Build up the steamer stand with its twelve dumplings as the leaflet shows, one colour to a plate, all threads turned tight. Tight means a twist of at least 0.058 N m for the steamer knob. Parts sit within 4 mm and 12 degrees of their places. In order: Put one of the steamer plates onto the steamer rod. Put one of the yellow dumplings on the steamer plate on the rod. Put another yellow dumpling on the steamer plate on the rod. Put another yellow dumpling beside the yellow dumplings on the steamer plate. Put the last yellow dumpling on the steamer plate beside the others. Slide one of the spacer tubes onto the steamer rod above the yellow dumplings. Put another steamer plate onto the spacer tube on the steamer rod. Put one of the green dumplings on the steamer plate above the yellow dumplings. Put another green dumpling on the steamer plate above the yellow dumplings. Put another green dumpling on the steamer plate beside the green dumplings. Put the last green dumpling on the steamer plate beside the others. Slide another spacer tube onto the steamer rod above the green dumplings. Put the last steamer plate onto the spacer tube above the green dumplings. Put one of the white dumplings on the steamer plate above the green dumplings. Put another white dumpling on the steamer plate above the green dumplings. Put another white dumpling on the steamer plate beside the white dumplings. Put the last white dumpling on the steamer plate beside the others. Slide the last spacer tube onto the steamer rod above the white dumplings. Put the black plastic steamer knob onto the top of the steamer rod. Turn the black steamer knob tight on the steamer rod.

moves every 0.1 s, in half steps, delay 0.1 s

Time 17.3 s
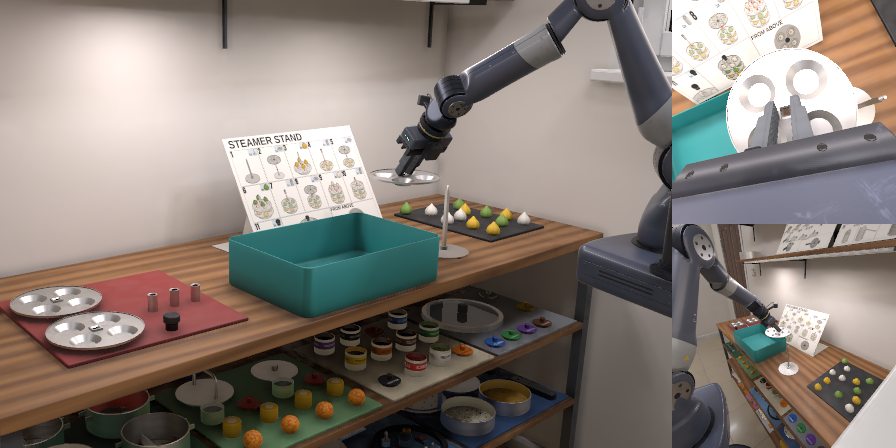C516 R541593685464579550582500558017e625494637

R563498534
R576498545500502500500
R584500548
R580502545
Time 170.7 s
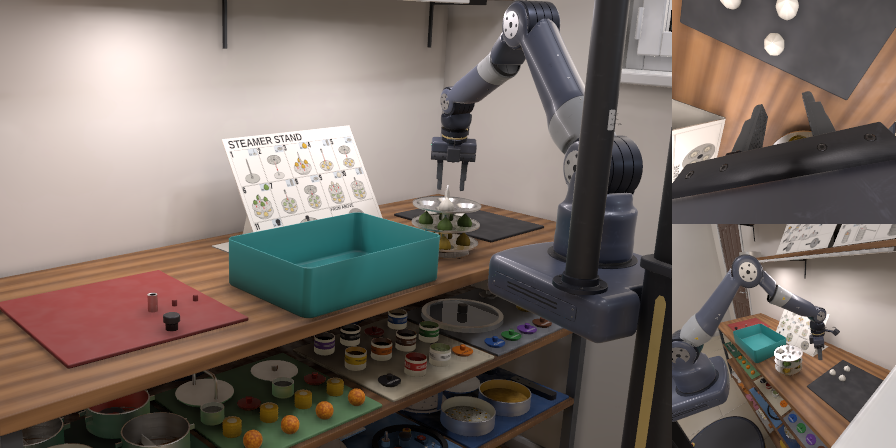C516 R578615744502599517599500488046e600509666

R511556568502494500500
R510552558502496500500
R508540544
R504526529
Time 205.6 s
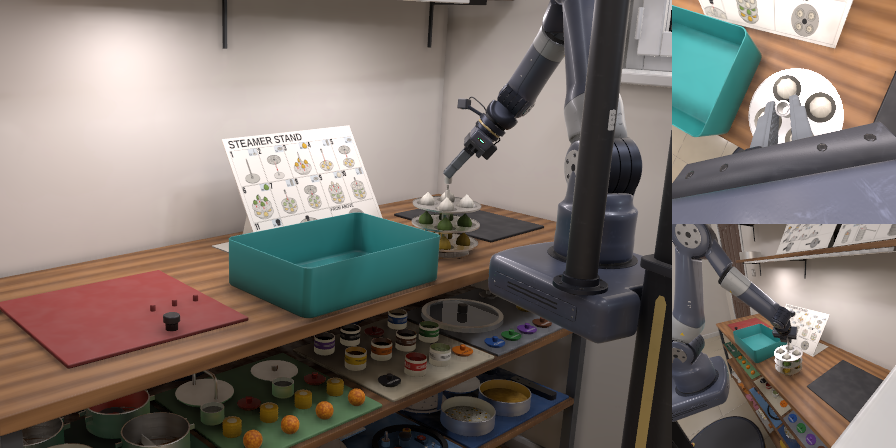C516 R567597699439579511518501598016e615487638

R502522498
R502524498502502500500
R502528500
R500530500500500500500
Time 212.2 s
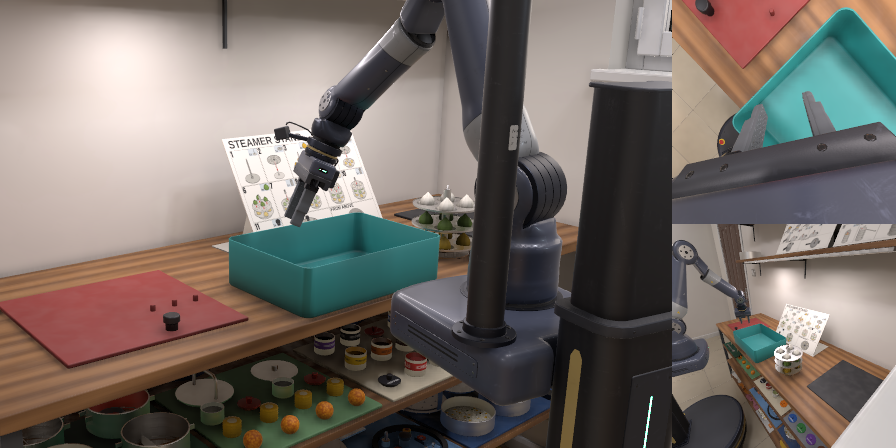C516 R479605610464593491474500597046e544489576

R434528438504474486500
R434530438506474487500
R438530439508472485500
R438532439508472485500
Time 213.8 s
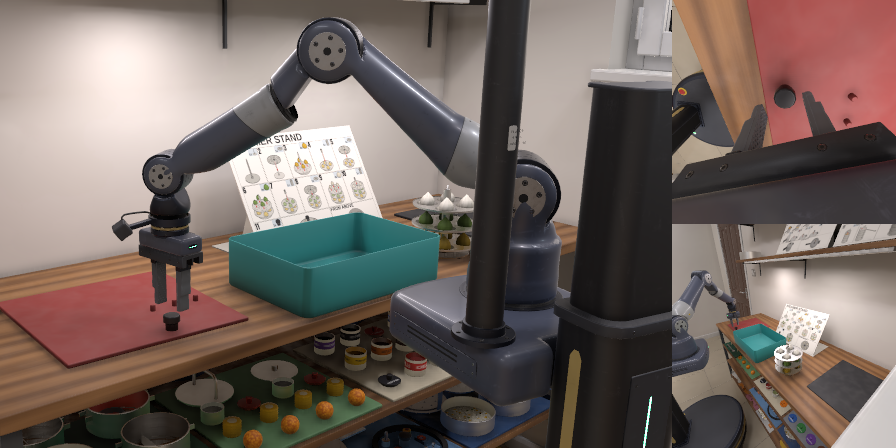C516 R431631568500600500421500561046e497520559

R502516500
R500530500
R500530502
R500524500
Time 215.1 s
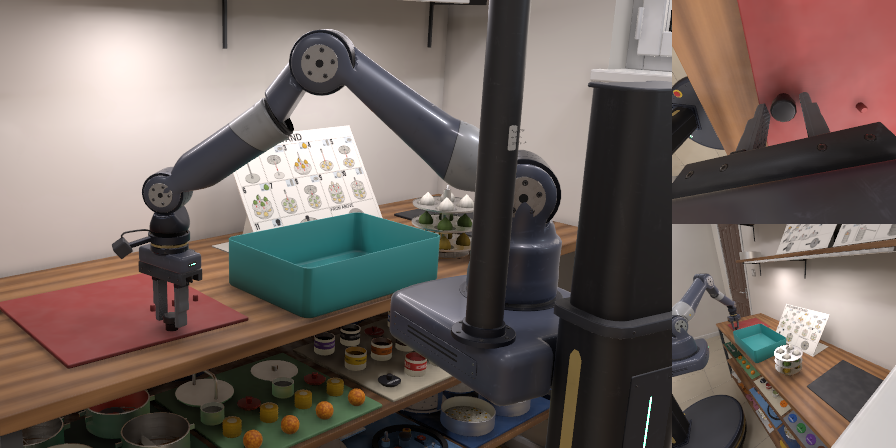C516 R431639568500600500421500562035e494525559

hold
hold
hold
hold
R504472501
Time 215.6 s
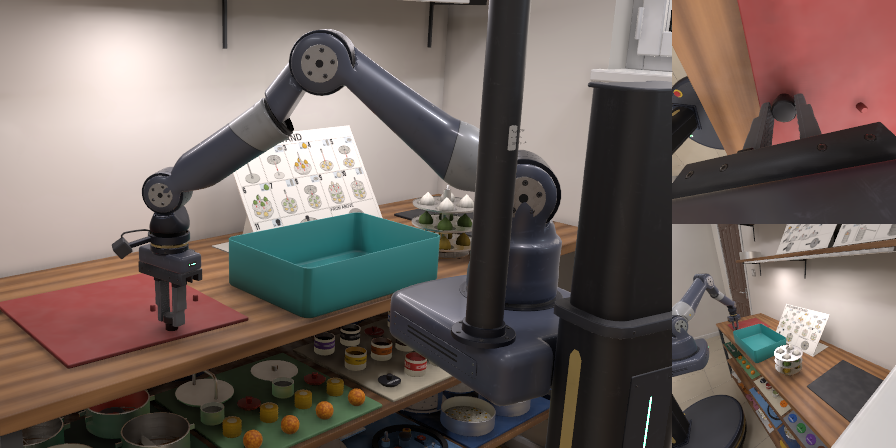C516 R431639568500600500421500562028e494525559

R509446507
R529432526
R550432547
R564436561500498500500
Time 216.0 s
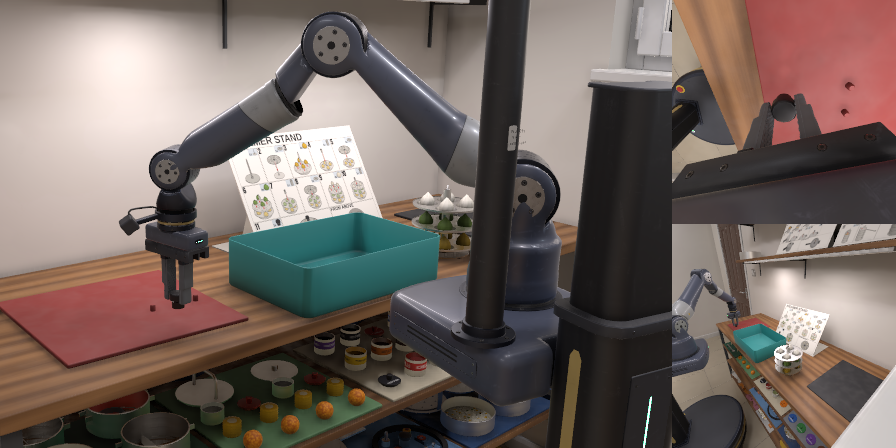C516 R435627572500600500421500562028e499518560

R570446566
R573454571500498500500
R575458573500498500500
R575462571500498498500
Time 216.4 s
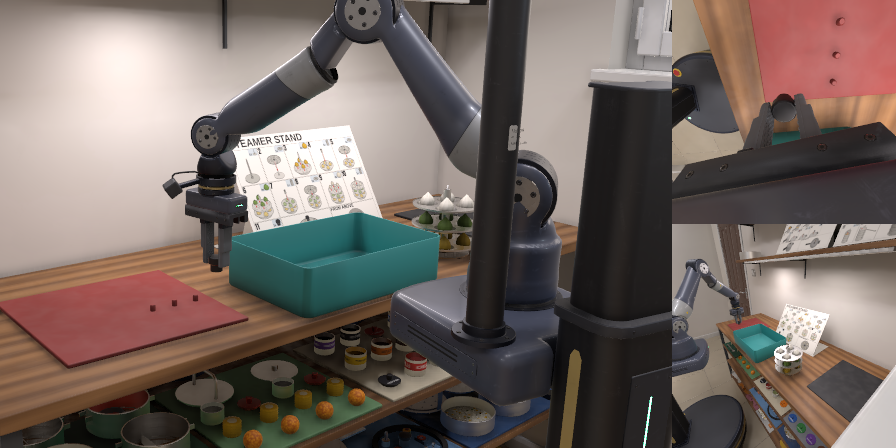C516 R450616587499600500420499560028e511506566

R575464571500496498500
R577466573
R578468576500498500500
R578468575502496500500
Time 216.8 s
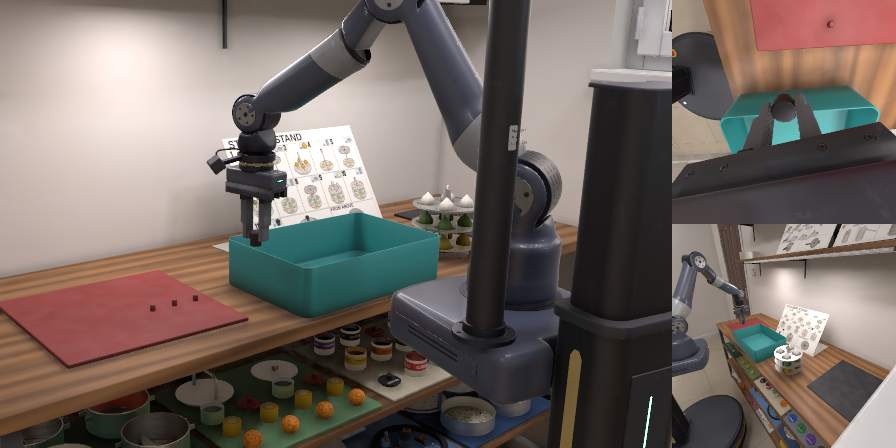C516 R466609603500600500419500559028e523498572

R579470574
R579474574500498498500
R579476574500496498500
R580476576
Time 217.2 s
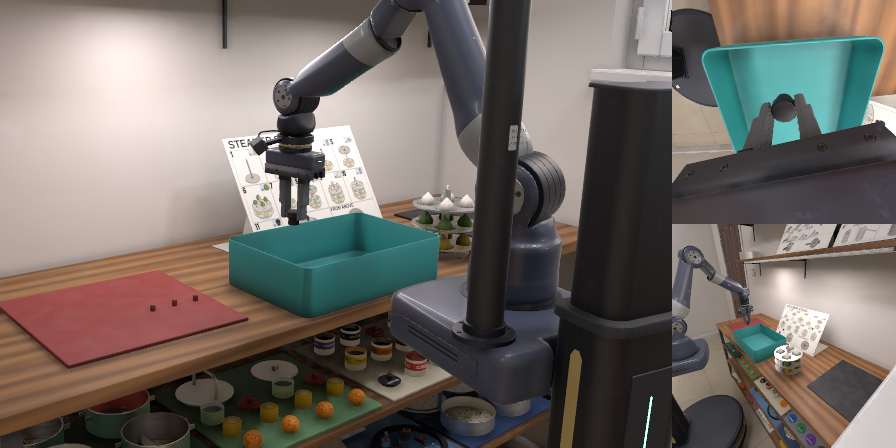C516 R484603619500600500418500557028e534493577

R579478574500498500500
R579480574500496500500
R581482574
R580484576502498500500
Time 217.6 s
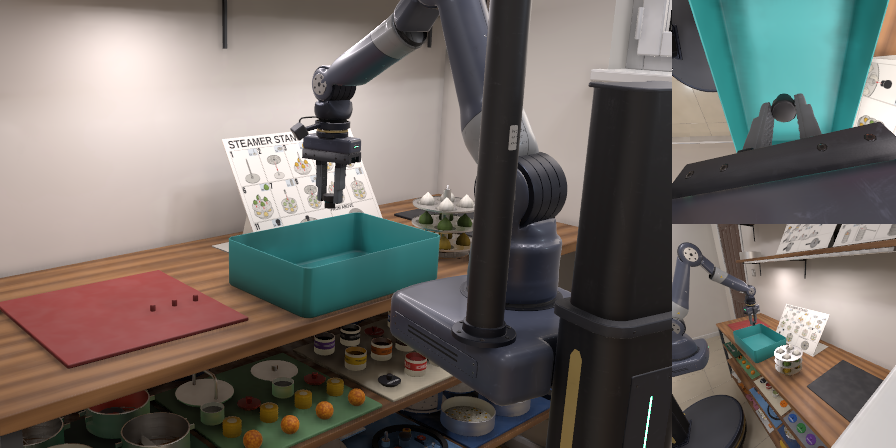C516 R501598636500600499416500554028e543491582

R580484576502496500500
R582486576
R581488574500498498500
R581488574500498498500
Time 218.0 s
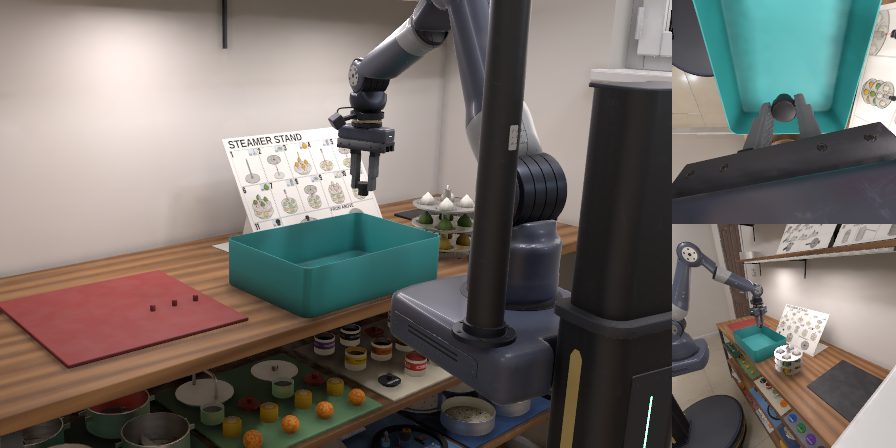C516 R518595652499600500415500553028e551492588

R583490574502496498500
R583492574
R581496574500498500500
R583498574500498500500
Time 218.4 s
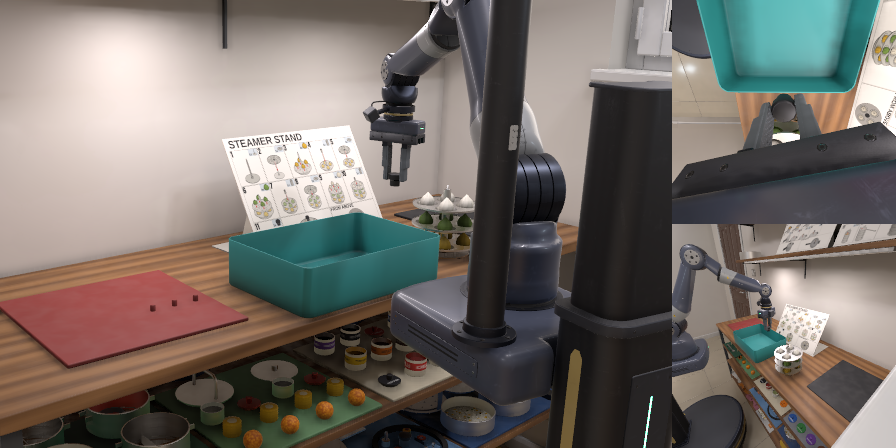C516 R536593669500600500414500551028e557495596

R583500572
R583500572502498500500
R581502572
R575506567500498498500
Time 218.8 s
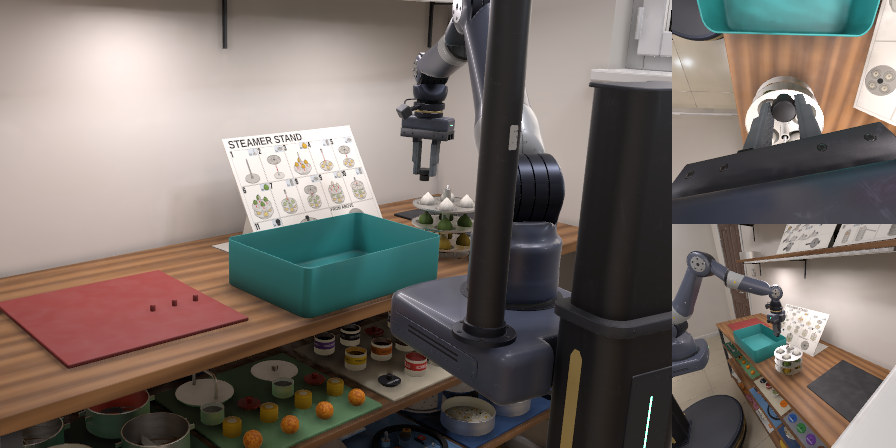C516 R554593685499600500413500550028e564502607

R570508560500498498500
R554506546
R538504532
R518502515
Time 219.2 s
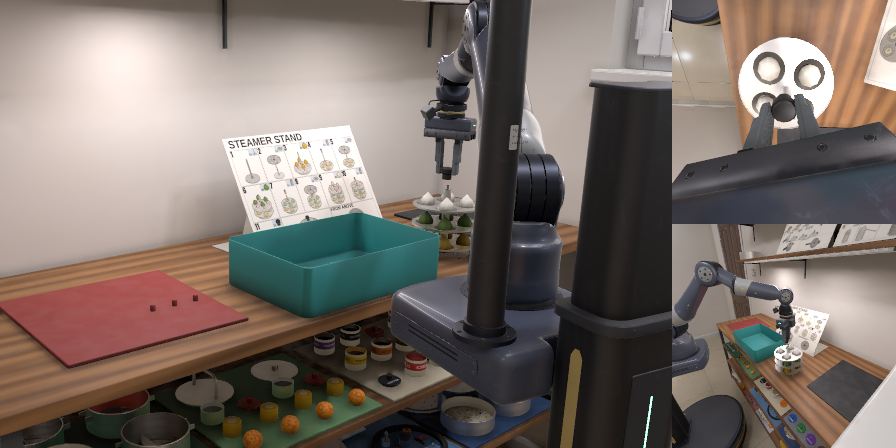C516 R568595697500600499413500549028e570511616

R506500503
R500498498
hold
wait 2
R499498496
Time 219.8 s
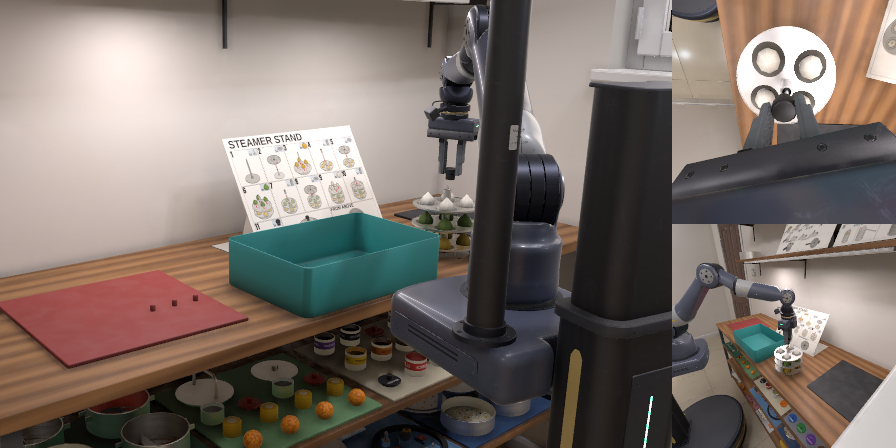C516 R569595699500600500413500549028e571513618

hold
hold
R500498498
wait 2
R498504500
R496510501
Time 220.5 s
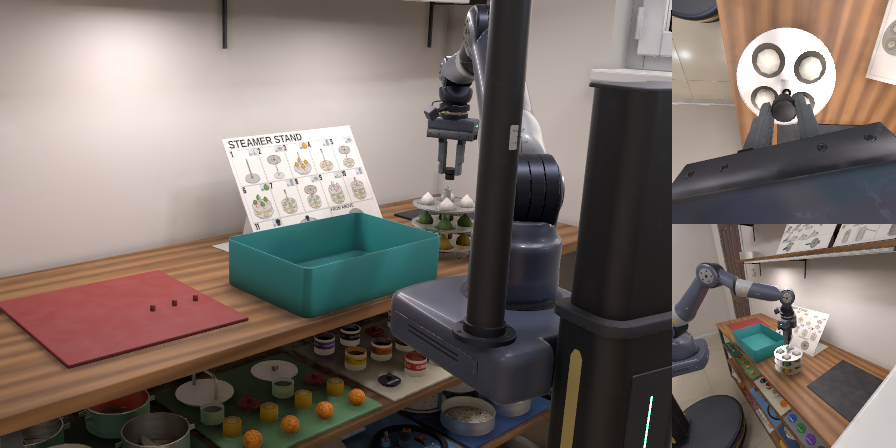C516 R569595699500600500413500549028e571513618

R496512501
R500510500
R500510498
R500512498
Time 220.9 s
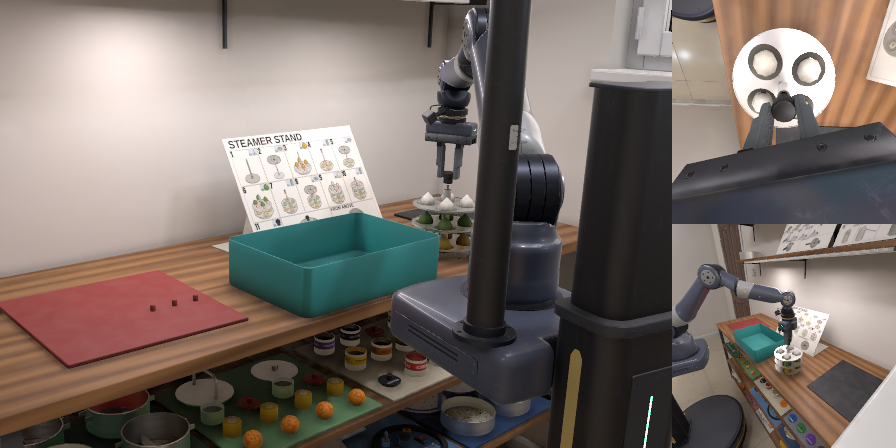C516 R568598699500600500413500549028e570514619

R500512498
R502510498
hold
R500500498
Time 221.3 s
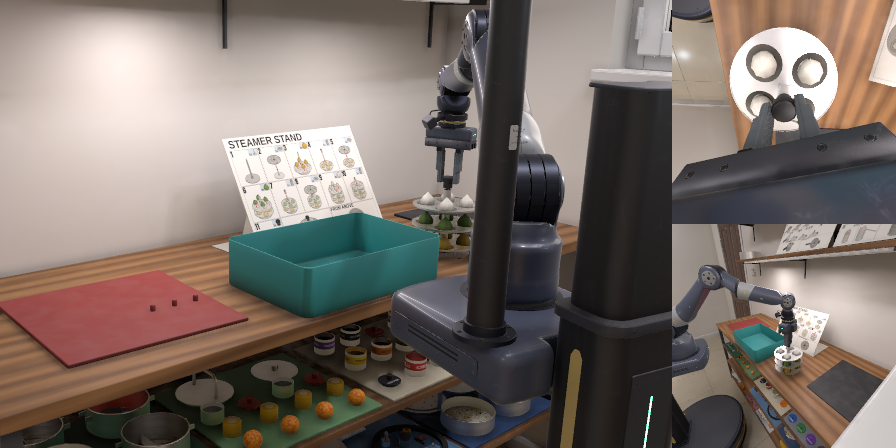C516 R568601699500600500413500549028e570515620

hold
hold
R500500498500542500500
R500500498500586500500
R500500498500600500500
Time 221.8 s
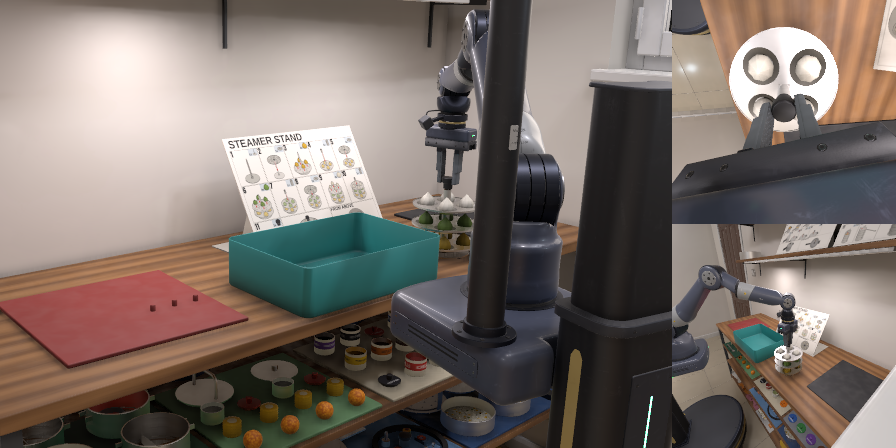C516 R568601699500600500426500567028e570515620

R500500498500600500500
R501500496500602500500
R501500496500602500500
R501500496500600500500
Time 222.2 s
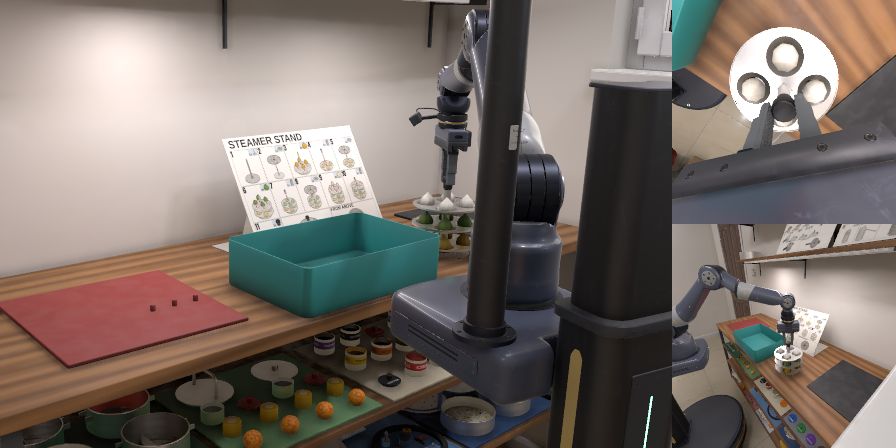C516 R568601699500600500494500600028e570515620

R501500496500604500500
R501500496500602500500
R501500496500600500500
R501500496500600502500
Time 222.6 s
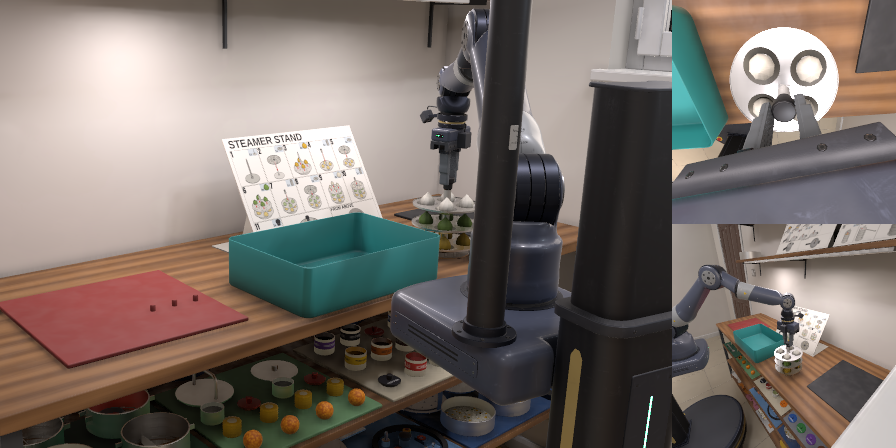C516 R568601699500600500566499575028e570515619

R501500496500602502500
R501500496498604500500
R501500496498602500500
R501500496498602502500
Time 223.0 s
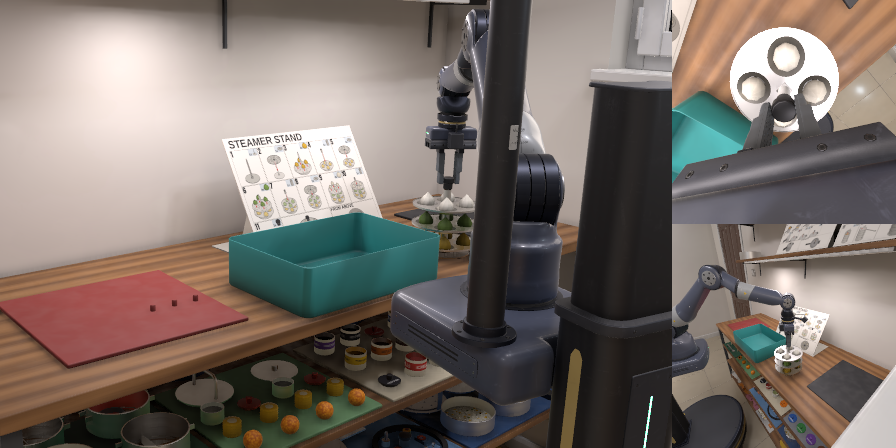C516 R568601700501600500600499507028e570515620

R501500494500602502500
R499500496500602500500
R499500496500600502500
R499500496500602502500
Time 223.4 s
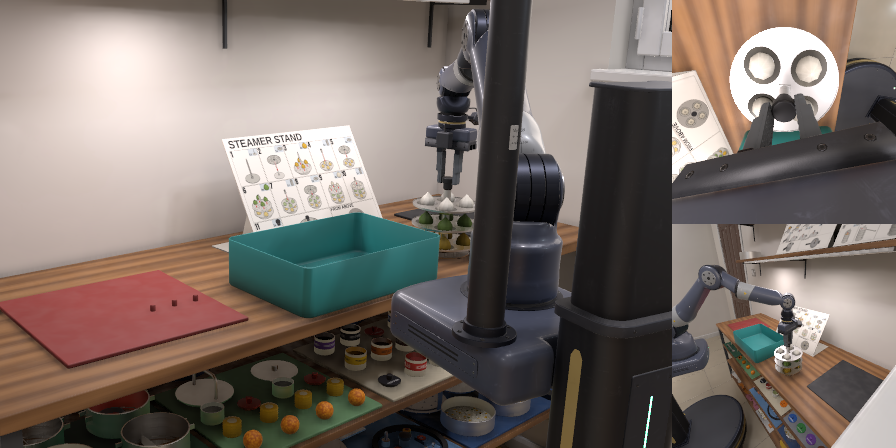C516 R568601699501600500576500435028e570515620

R499500496500602502500
R499500496500600502500
R499500496500600502500
R499500496500600502500
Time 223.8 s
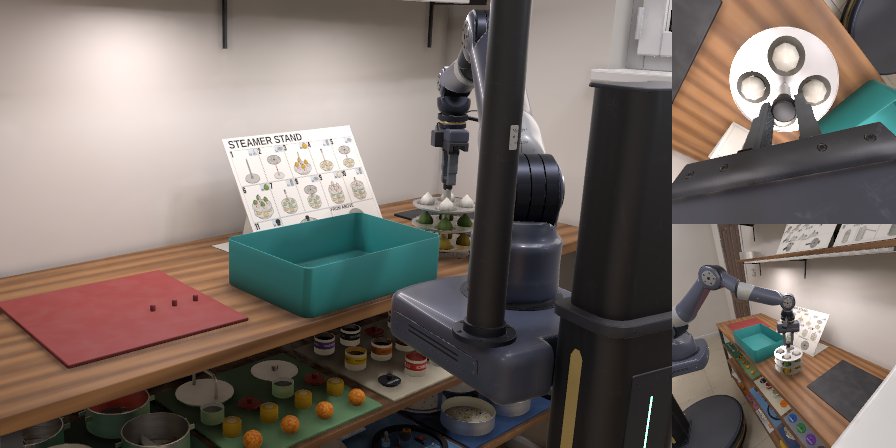C516 R568601699500600500509500400028e570515620

R499500496500602500500
R498500498500602500500
R498500498500602502500
R498500498500602502500
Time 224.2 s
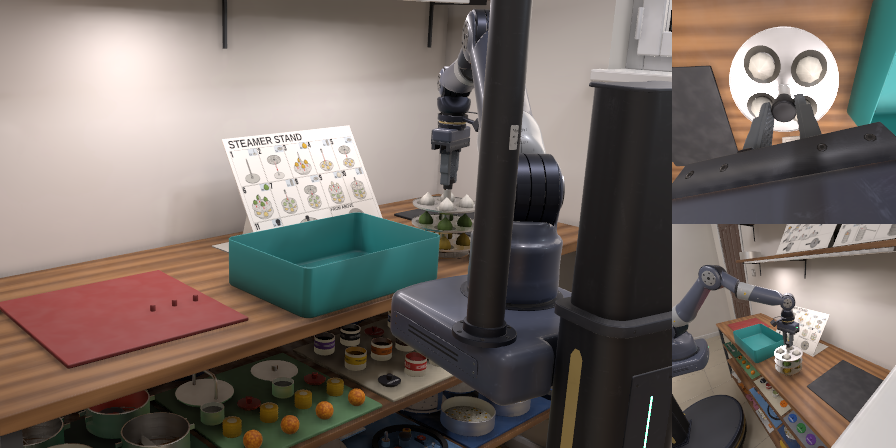C516 R568601699500600500437500423028e570515620

R498500498500596500500
R498500498500560500500
R498500498500518502500
hold
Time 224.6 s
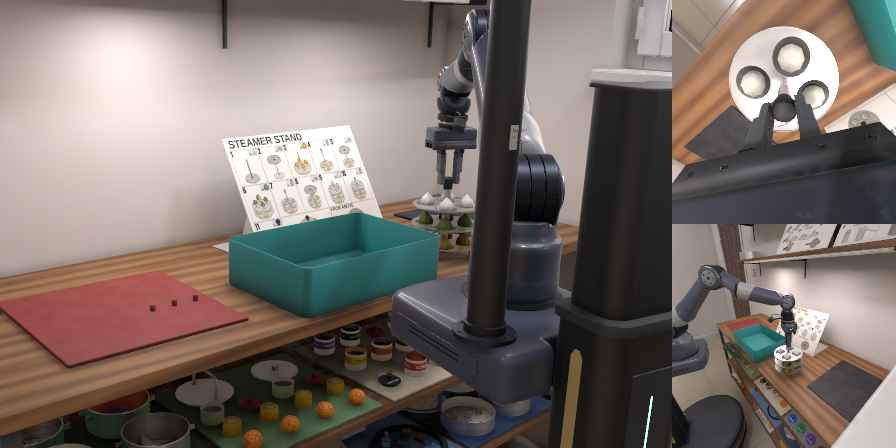C516 R568601699500600500405500468028e570515619

hold
R500500498500500502510
R500500498500500502509
R500500498
R500498498500500500500
